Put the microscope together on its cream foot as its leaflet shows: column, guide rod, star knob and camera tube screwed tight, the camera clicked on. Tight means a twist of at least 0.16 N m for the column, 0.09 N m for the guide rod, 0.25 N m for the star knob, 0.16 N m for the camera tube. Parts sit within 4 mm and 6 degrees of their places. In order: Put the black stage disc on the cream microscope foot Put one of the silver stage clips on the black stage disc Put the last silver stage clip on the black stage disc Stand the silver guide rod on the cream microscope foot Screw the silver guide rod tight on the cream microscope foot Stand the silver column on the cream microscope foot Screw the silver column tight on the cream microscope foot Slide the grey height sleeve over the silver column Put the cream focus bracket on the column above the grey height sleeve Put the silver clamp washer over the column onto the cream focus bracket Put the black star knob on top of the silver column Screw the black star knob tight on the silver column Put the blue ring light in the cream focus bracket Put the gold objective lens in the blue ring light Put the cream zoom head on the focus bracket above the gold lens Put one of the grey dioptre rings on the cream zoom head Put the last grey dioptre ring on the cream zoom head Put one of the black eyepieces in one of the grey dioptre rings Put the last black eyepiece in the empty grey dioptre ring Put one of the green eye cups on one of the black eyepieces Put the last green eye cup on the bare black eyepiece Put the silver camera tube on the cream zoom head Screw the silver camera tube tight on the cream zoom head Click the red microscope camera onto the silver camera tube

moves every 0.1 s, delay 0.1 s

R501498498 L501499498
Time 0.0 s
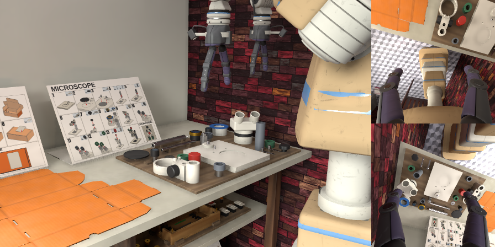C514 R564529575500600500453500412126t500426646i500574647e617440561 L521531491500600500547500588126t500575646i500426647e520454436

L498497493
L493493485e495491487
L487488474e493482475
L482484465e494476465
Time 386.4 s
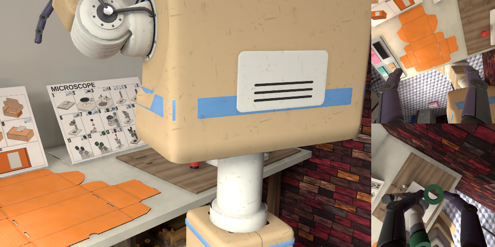C514 R568523582505591542594510468034t500475646i500526646e610452525 L428503483500600500590500543126t500575646i500426647e430435426

R471471469497535514500e470475482
R474476469497535514500e474480483
R477481469498535513500e477482482
R482487469498535512500e482487487
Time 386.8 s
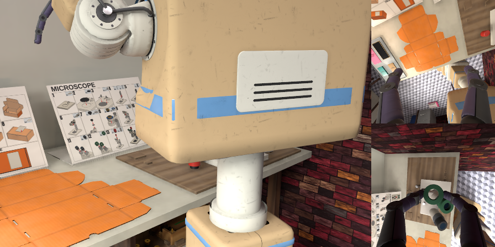C514 R558512570506593536566524429034t500475646i500526646e600441517 L428504483500600500590500543126t500575646i500426647e430435427

R485492467498536512500e487490488
R490498467497535512500e493494491
R494503467498536511500e497497495
R497506468498534510500e499498497
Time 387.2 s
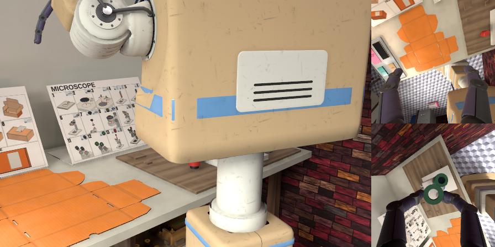C514 R551508557507595531519529406034t500475646i500526646e596436512 L428504483500600500590500543126t500575646i500426647e430435427

R498506471498531509500e500497496
R497509478498525507500e498499500
R494515486498519505500
R493518495499512503500
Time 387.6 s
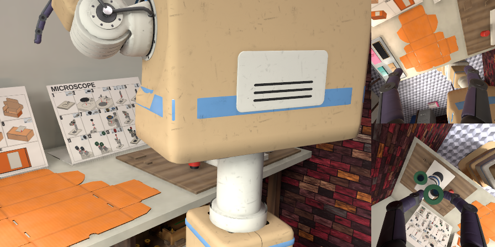C514 R550512545508596526475527407034t500475646i500526646e596435510 L428503483500600500590500543126t500575646i500426647e430435427

R493518502
R496513504
R498506502
hold
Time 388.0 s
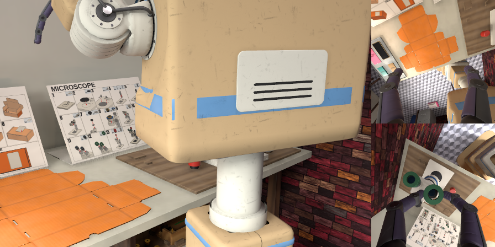C514 R547519545508597524464526410034t500475646i500526646e593438514 L428504483500600500590500543126t500575646i500426647e430435427

hold
R501499499
hold
hold
R502500500
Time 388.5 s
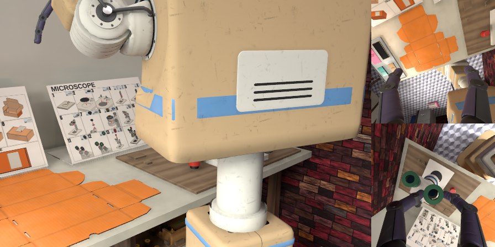C514 R547519546508597524464526410034t500475646i500526646e593438515 L428503483500600500590500543126t500575646i500426647e430435426

hold
hold
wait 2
R500500500
R500502501
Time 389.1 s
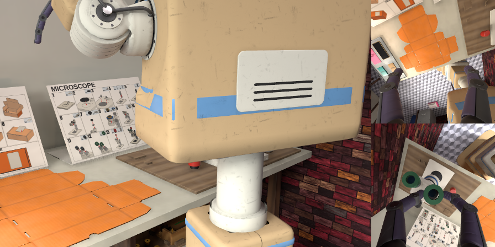C514 R547520546508597524464526410034t500475646i500526646e593438515 L428503483500600500590500543126t500575646i500426647e430435426

R499503502
R499504502
R499504502
R499503501
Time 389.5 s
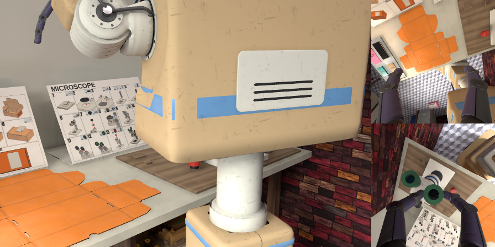C514 R546521547508597524464525410034t500475646i500526646e592439516 L428503483500600500590500543126t500575646i500426647e430435426

R499503501500500500500
R499503501
R499504501
R499504501
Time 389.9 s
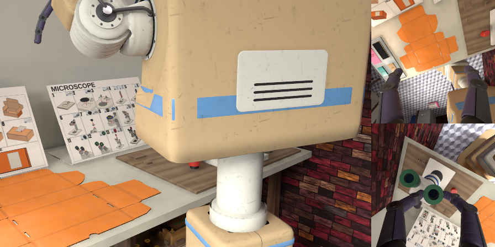C514 R546523548508597524464525410034t500475646i500526646e591440517 L428503483500600500590500543126t500575646i500426647e430435426

R499504501
R499503501
hold
hold
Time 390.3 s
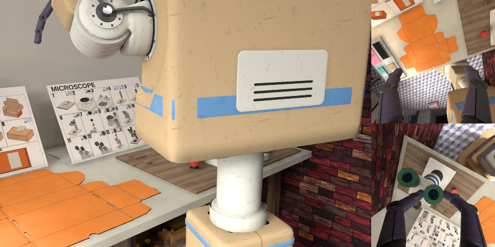C514 R545525549508597524464525410034t500475646i500526646e590441518 L428503483500600500590500543126t500575646i500426647e430435426

R501499499500500500500
hold
Rt500512496i500482495
Rt500504499i500494499
Rt500499500i500501500
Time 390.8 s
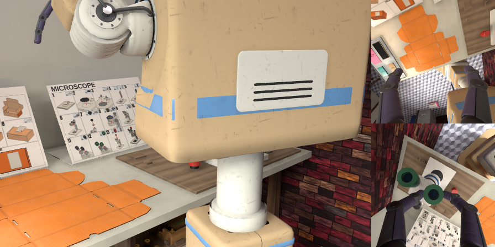C514 R545525549508597524464525410034t500475646i500526646e590441518 L428503483500600500590500543126t500575646i500426647e430435426

Rt500497500i500503500
Rt500495500i500504500
Rt500492500i500507500
Ri500505500
